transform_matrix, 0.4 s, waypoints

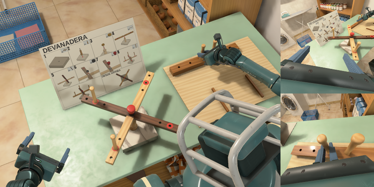R 673 -311 70, 76 20 -62, 25 -97 0, 13. L 359 439 336, 76 -44 -48, -63 -69 -36, 110. Base. Camera -190 323 1291, 53 -19 -83, -39 -92 -4
right matrix: 0.597 0.252 0.762 0.673 0.156 -0.968 0.197 -0.311 0.787 0.002 -0.617 0.070; gripper: 0.013
left matrix: 0.173 -0.627 0.760 0.359 -0.578 -0.689 -0.437 0.439 0.798 -0.363 -0.481 0.336; gripper: 0.110
base: 0.000 0.000 0.000

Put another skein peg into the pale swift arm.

right matrix: 0.596 0.251 0.763 0.673 0.156 -0.968 0.196 -0.311 0.788 0.002 -0.616 0.083; gripper: 0.000
base: 0.000 -0.001 -0.001
